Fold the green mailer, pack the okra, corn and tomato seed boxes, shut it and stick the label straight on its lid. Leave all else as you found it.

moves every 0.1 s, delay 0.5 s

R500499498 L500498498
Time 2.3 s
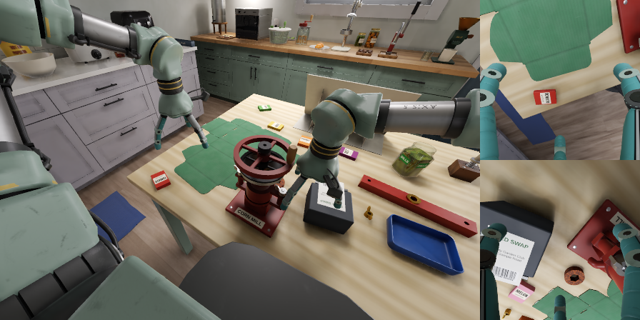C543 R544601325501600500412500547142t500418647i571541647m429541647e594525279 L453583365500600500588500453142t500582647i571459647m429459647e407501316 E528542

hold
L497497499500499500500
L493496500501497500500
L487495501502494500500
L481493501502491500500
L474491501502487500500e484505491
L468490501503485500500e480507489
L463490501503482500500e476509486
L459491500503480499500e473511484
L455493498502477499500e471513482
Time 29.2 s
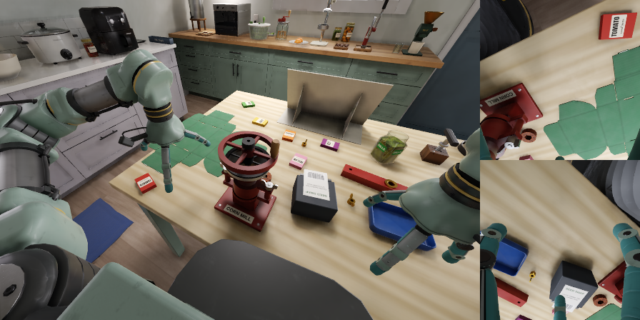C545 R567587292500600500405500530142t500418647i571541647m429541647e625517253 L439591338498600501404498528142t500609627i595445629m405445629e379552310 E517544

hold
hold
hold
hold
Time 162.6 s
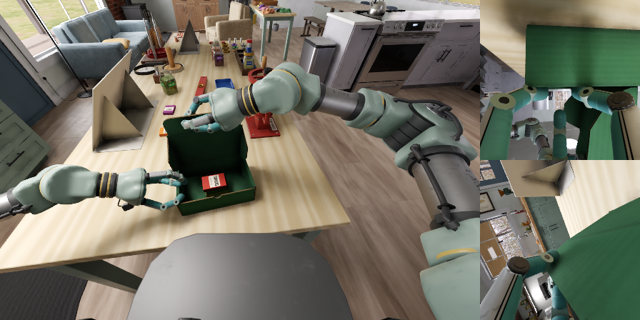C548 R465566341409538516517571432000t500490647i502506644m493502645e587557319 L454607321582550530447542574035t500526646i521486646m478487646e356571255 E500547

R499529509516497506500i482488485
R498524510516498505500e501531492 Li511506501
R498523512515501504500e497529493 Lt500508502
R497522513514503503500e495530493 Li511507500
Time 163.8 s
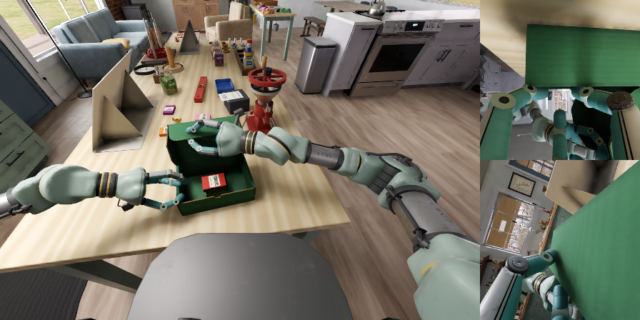C548 R463580347405507530503599485000t500489648i505502644m495505645e587587312 L454607321581550530447543573035t500526646i521487646m478487646e356571255 E500547

R509489469t500499500i499500500m500499500 Li514507501
R509487471496498499500t500498500i501501500m499500500
R507486475490499497500t500497500i502501500m498501500 Lt500510503
R505485482486500496500t500497499i503502500m498502499
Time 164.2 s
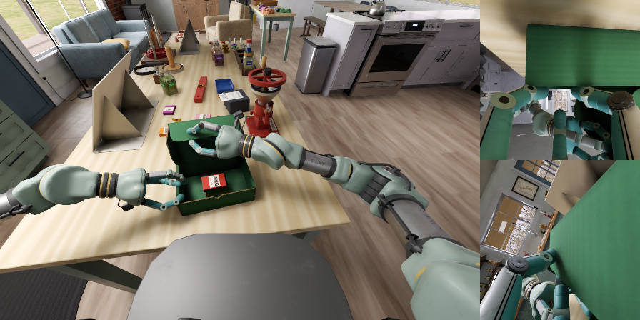C548 R463582347405504531501600491000t500489648i505502644m496506645e586592310 L454607321581550530447543573035t500526646i521487646m478487646e356571255 E500547

R503486489484500495500t500493499i508505501m493504500 Li515507501
R505489491486500496500t500490498i511507501m489505500 L501501498
R510490489489500497500t500491498i510506501m490504501 L501488498
R520492486493500498500t500497499i506505501m493502501e520486496 L490474496500500501500
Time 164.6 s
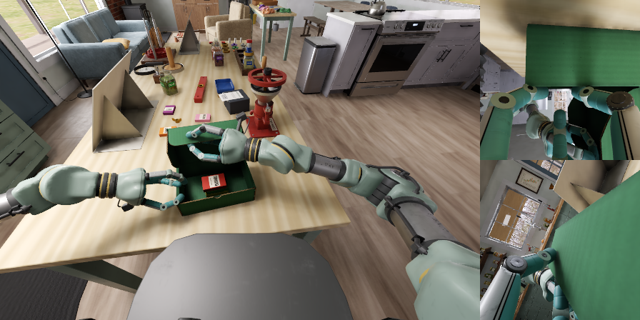C548 R466578338404505527502599489005t500485648i507503645m493506646e589592308 L454607321581550530447543573035t500526646i521487646m478487646e356571255 E500547

R529492482t500501500 L473463492501501503500t500508501i514504501m499500500
R540493481t500503500 L461452489502503509500t500505498i513495500m492495500
R549493481t500503500 L459444491503505517500t500509497i508488499m485491500
R555495486i501500500m499500500 L469438499504508524500t500510498i505487499m484491500
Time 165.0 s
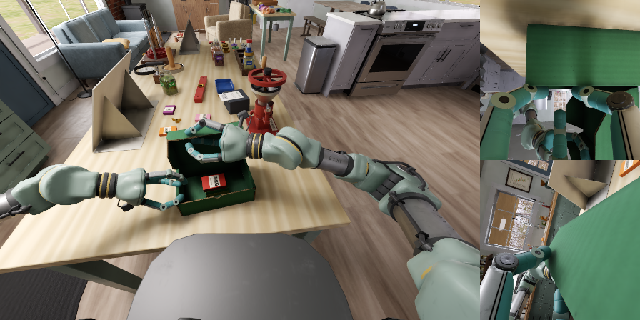C548 R468575334404514525507596474026t500475646i516509646m484511646e590588309 L454606320581550529447544573038t500529648i524489646m478487646e356570254 E500547

R556497492e556470464 L481434509504509528500i500489500e509494544
R554500494495500499500t500498500i502501500m498501500e552466463 L491432518503510530500e518495574
R550505492488502497500e547465464 L498430523502510530500
R544507488478504493500 L506430527502511530500
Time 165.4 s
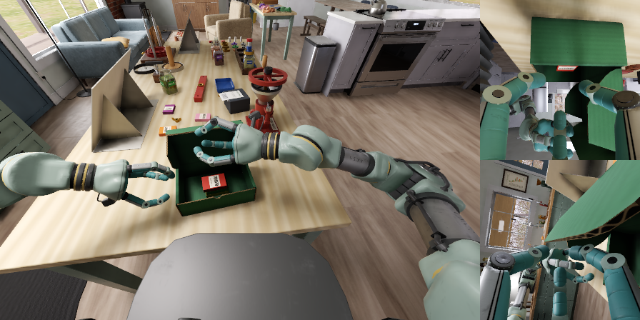C548 R478572329404516525508595470029t500477646i519511646m481511647e601584304 L445593318578556528445538574060t500539647i540488647m471483647e353560247 E500547

R537508486469507490500 L515431530501512530500
R530507486463510488500 L528439533500513531500
R526506488460513486500 L541452537499514531500
R525506489460516485500 L552469539498514531500
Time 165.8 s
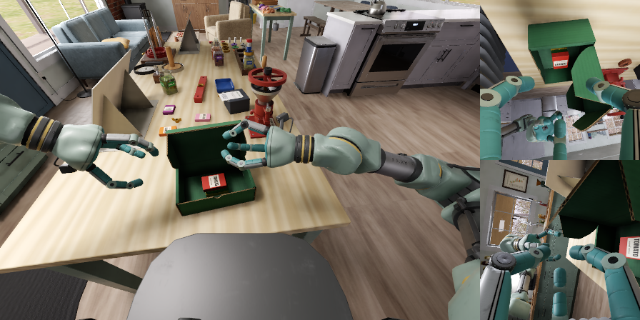C548 R495573327405518525509594466031t500476646i520512646m480512647e618575293 L439574322561576523445519582076t500546646i541477647m461477646e357558263 E500547

R524505489460518485500 L559484540497514530500
R524506489461521485500 L559496537496514528500
R523505489463523485500e498472506 L556505533496513526500
R523506489465525484500 L546512526497511520500
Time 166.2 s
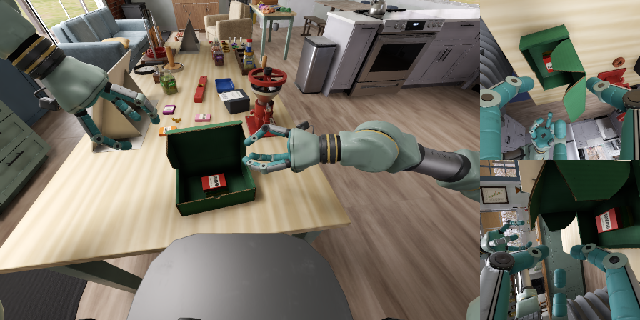C548 R506576323410537524513575435033t500475646i521512646m479512647e625566287 L444556332537592517454502589076t500546646i540477647m460477646e373540291 E500547

R522505490466527483500 L534517517
R522506490468528483500 L520516509
R521506490469530482500 L509511503
R521506489472532482500
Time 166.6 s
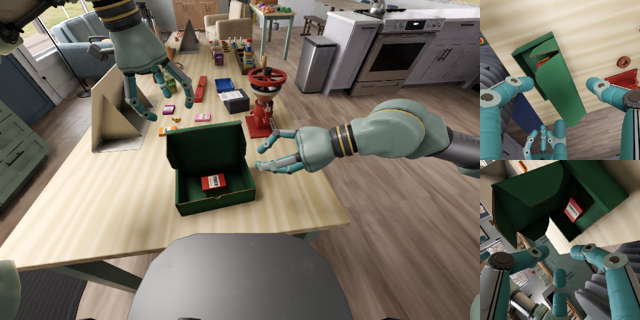C548 R514579320423560520506538408033t500475646i521512646m479512647e625558287 L461553344509599508469495595076t500546646i540477647m460477646e399521307 E500547

R522506489474533481500 L501501499
R522506490476535481500 L500500498500500500500
R522506490478536480500
R522507491481537479500
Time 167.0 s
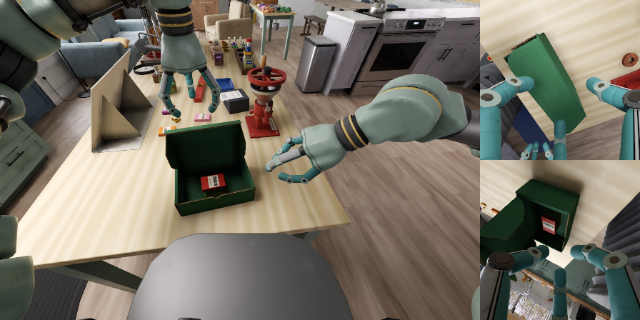C548 R521581317441579516481505402033t500475646i521512646m479512647e622549290 L469558348498600507476493597076t500546646i540477647m460477646e411519312 E500547

R522507490484538479500e481477514 L499499499
R522507490486538478500
R522507490488539478500
R518506491491533481500
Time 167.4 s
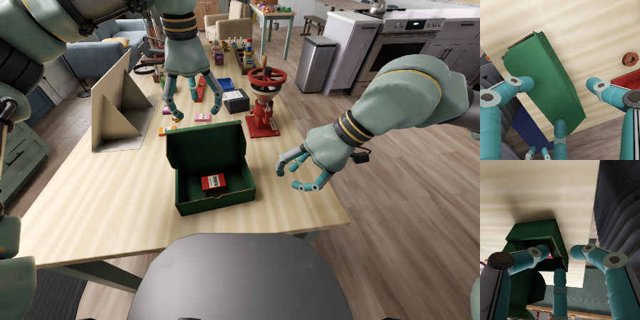C548 R529584314463592510445487417033t500475646i521512646m479512647e618542294 L470559348498600507476493597076t500546646i540477647m460477646e412520312 E500547

R512503494495522487500
hold
hold
hold
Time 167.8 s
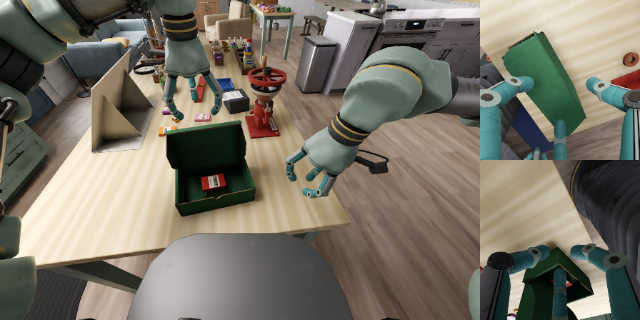C548 R537587310488599503415492448033t500475646i521512646m479512647e613536298 L470559348498600507476493597076t500546646i540477647m460477646e412520312 E500547

hold
hold
hold
R498499499 L499499499
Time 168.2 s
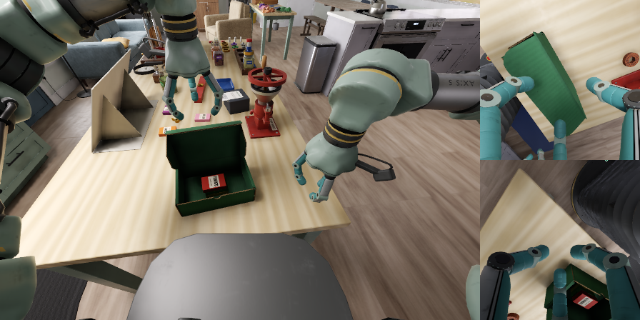C548 R541588309500600500406500466033t500475646i521512646m479512647e610534300 L470559348498600507476493597076t500546646i540477647m460477646e412520312 E500547

hold
R498499499
hold
L499499499
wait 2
L499509496
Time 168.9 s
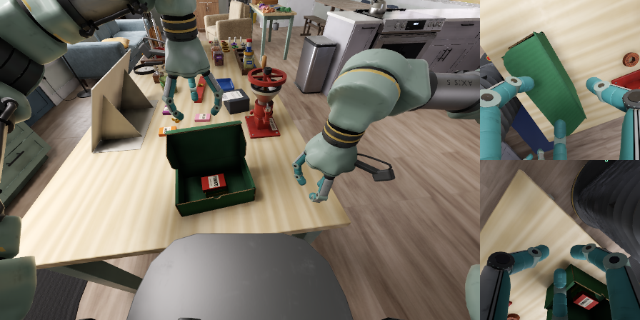C548 R540588309500600500406500466033t500475646i521512646m479512647e610534301 L470559348498600507476493597076t500546646i540477647m460477646e412520312 E500547

L500519493t500501500i501499499m498499500
L501527488497500499500
L502528484494500498500t500502500i502498500m498499500
L504527481491500498500t500502500
L504525479489500497500m498499500
L506521474488500497500i502499500
L507515469487500497500
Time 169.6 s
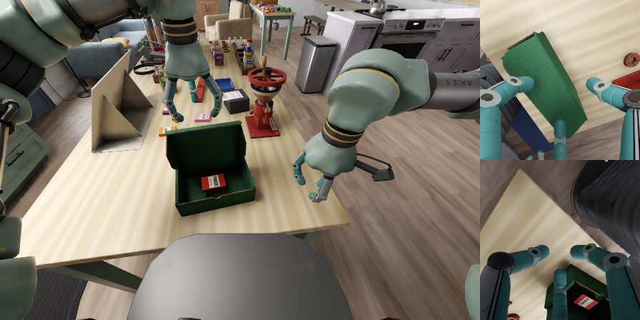C548 R540588309500600500406500466033t500475646i521512646m479512647e610534301 L470562348498600507476493597077t500547646i541477647m460477646e410523313 E500547

L508511465487500497500
L508510465487500497500t500503500i503498500m497498500
L505514474490500497500i502499500
L503520485493500498500t500503500i503498500m496497500
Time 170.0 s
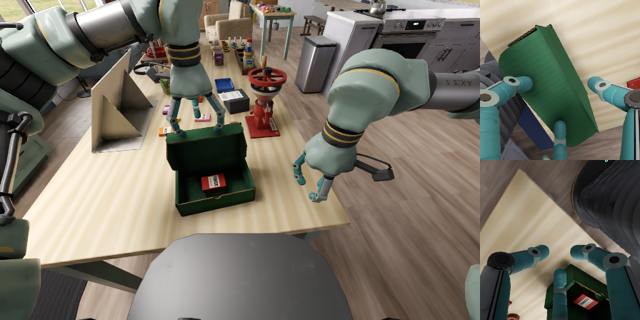C548 R540588309500600500406500466033t500475646i521512646m479512647e610534301 L471571342500600497476503597081t500549646i542475647m458476646e409530315 E500547

L501524494t500502500i502499500m496497500
L500527498t500503500i503499500m495497500
L499528500499500500500t500503500i504499500m498499500
L499527500t500499500i500502500m501501500
